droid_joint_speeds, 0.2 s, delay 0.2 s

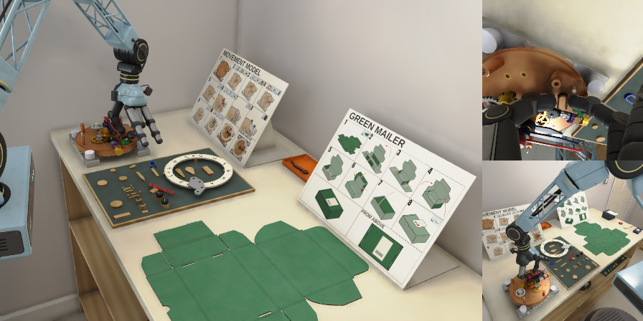R joints -59 43 -7 95 9 52 104, 440 543 56, -13 -12 -98, 55 -83 3, 17, tips 0 -22 158, 30 124 158, 0 19 160, -30 124 158. Torso joints 524. Base. Camera 290 -1028 804, 29 83 -47, 95 -31 5

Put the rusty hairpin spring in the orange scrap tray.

[0.00, 0.00, 0.00, 0.00, 0.00, 0.00, 0.00, 1.00, 0.000, 0.007, 0.000, 0.000, 0.000, 0.000, 0.000, -0.013, 0.000, 0.000, 0.000, 0.000, 0.000, 0.000, 0.000, 0.00]
